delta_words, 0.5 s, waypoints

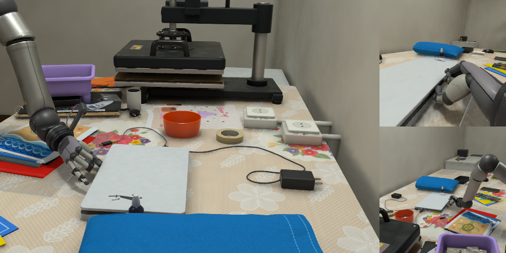R -191 410 810, 80 59 -8, 9 -26 -96, 0, tips 13 22 91, 17 32 57, 5 37 62, -13 112 90. Camera 430, 1 35 94, 100 -2 0

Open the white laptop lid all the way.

R left 1 near 1 tipnear 5 cw 4 tipleft 3 open 1t502501499i500499500m500500500r500501500
